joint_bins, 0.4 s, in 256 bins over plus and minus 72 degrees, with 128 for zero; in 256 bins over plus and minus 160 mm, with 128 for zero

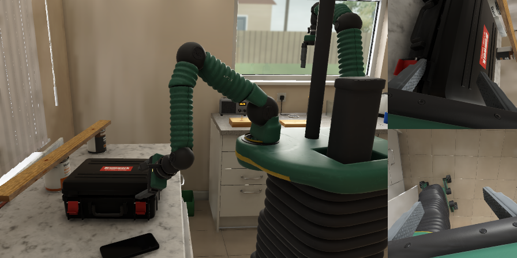R joints 6 11 -12 70 2 100 -18, 435 -304 525, 0 0 -100, 0 -100 0, 110. L joints 84 49 -24 125 101 71 -106, 159 612 141, 73 36 -57, 67 -22 71, 94. Torso joints 809. Base. Camera -849 760 610, 91 -31 -26, -32 -95 1

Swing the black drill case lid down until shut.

128 128 128 128 128 128 128 255 129 130 128 127 129 128 127 217 128 128 128 128
